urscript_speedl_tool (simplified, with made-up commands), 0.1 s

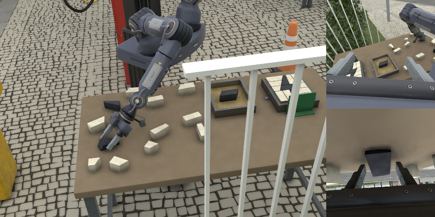R -307 1029 1125, -66 66 -36, 46 -3 -89, 64. L 271 619 1731, -14 28 -95, -95 22 20, 110. Base. Camera 1052, -4 61 79, 100 7 0

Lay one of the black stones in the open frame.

right: speedl(in_tool([0.000, 0.000, 0.000, 0.00, 0.00, 0.00]), a=5)
right: rq_move(107)
left: speedl(in_tool([0.000, 0.000, 0.000, 0.00, 0.00, 0.00]), a=5)
left: rq_move(0)
set_base([0.000, 0.000, 0.00])
